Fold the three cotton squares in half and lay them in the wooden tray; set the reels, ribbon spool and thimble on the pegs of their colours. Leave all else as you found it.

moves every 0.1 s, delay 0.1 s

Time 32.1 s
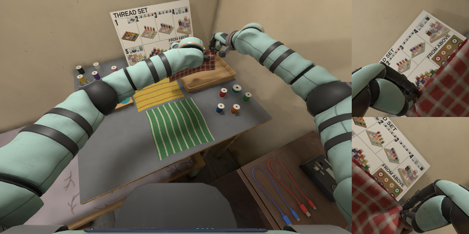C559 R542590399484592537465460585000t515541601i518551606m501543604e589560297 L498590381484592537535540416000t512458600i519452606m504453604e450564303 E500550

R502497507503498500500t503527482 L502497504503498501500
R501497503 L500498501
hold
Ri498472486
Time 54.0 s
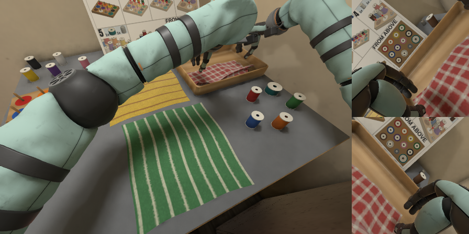C554 R558563369497600506460493591026t513520604i517559605m504559605e589545279 L517563349498600506529506404025t513479604i518442606m503441606e463537283 E500528

R493513505496500498500 L497513505497504498500
R495513503497500498500 L496513503497503498500
R497510501498500498500 L497511501497502499500
R498507500499500499500 L498507500
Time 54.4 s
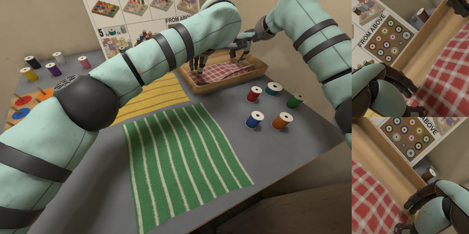C554 R556569371499600501460499592026t513520604i517559605m504559605e585545281 L516569351500600501524501403026t512480605i518442606m503441606e462539284 E500528

L498503499
hold
hold
hold
R499500498 L499499498
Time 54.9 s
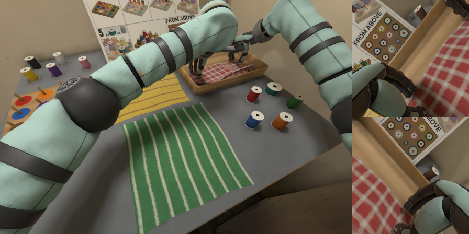C554 R556570372500600501460499592026t513520604i517559605m504559605e584545282 L516571352500600500524500403026t512480605i518442606m503441606e462540284 E500528

R499501498 L499501498
R499501498 L499502498
R499501498 L498501498
R499501498 L498501497
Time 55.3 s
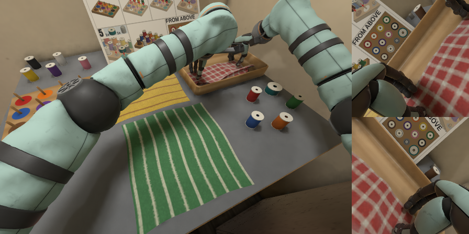C554 R556572372500600501460499592026t513520604i517559605m504559605e584546282 L516572352500600500524500403026t512480605i518442606m503441606e462541284 E500528

R499502498 L498502497
R499502498 L499501498
R499501498 L499501498
R499501498 L499502498
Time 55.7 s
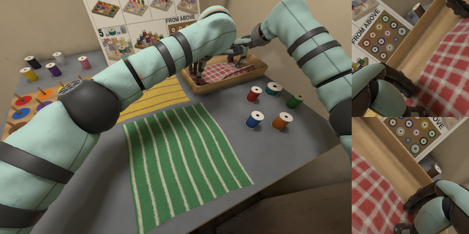C554 R556573372500600501460499592026t513520604i517559605m504559605e584547282 L516573352500600500524500403026t512480605i518442606m503441605e462541284 E500528

R499503498
L499501499499501500500m501500500
Rt501498501
L499502499t501501500
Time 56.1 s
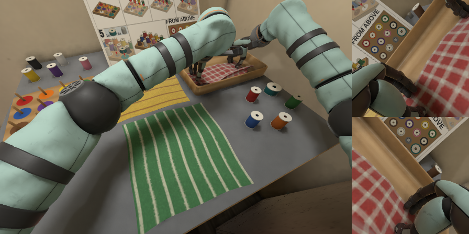C554 R556574372500600501460499592025t512521604i517559605m504559605e584548282 L516573352500600500523500403026t513480604i518441606m504441605e462542284 E500528

Lm500501500
Rt501497501
Ri501499500 Lt500501500i500500499
hold
Lt500502500
Rt502496501
Rt501503500i499496500m500496500 Lt500497500i500502501m500504500
Rt501504500 Lt500496500
Rt501505500i500495500m500496500 Li500503500m500504500
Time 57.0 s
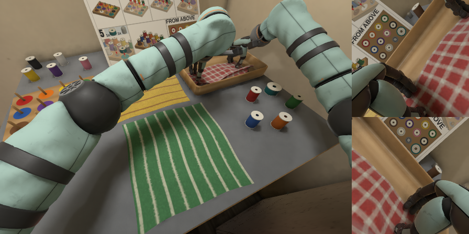C554 R556573372500600500460500592023t512521604i518557605m504557605e584547282 L516573352500600500523500403024t513479604i518442605m504443605e462542285 E500528

Ri500495500m500496500 L499502499t500496500i500505500m500505500
R499502500t501505500i500495500m500496500 Lt500497500i500505500
Rt500505500i500495500m500496500 Lt500496500i500505500m500505500
Rt500505500i500495500m500495500 Lt500496500i500505500m500505500
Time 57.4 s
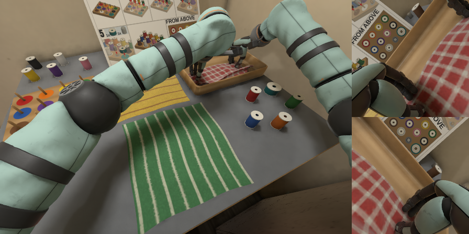C554 R556573372500600500460500592015t512524605i518551605m504552605e584547282 L516573352500600500523500403016t513476604i518446605m504448605e462542285 E500528

Rt500506500i500495500 Lt500496500i500505500m500505500
Rt501506500i500494500m500495500 Lt500496500i500506500m500505500
R500503499t501502499i500494499m500495500 Lt500495500i500506500m500505500
Ri500493499m500495500 Lt500495500i500507500m500505500
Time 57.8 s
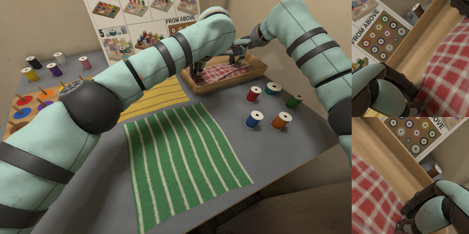C554 R556573372500600501460499592007t512527605i518546606m504548605e584547282 L516573352500600500523500403007t513472604i518450606m504454605e462542285 E500528

Ri500494499m500495500 Lt500495500i500501499m500505500
R499502500i500496499m500495500 Lt500494500m500505500
Rt500501500m500495500 Lt500493499m500505499
Rt500505499i500497499m500499499 Lt501487495i499511497m500504497
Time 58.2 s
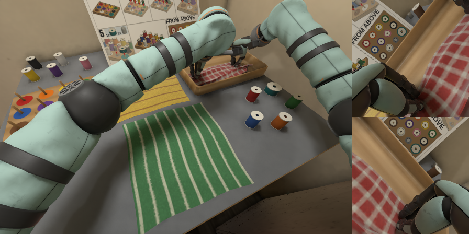C554 R556573372500600501460499592002t513526604i518539605m504543606e584547282 L516573352500600500523500403001t513470605i518453605m504458606e462541285 E500528

R500503499t502520493i498488494m500494496 Lt503473486i498521492m501509494
Rt504533484i496481488m501490493 L499502499t505463476i498527486m501513491
R499502499t506536479i496478485m501489493
Rt507532481m501491495 Li497526485m502511493
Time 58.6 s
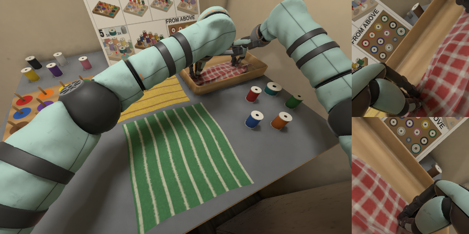C554 R556574372500600501460499592000t510535602i517535603m503538603e584548282 L516573352500600500523500403000t512466604i518457605m503461604e462541284 E500528

R499501499
Rm501490495 Lt506464477
Rm501490494 Lm501512493
hold
R499502498t507528482m501490494 Lt506463477
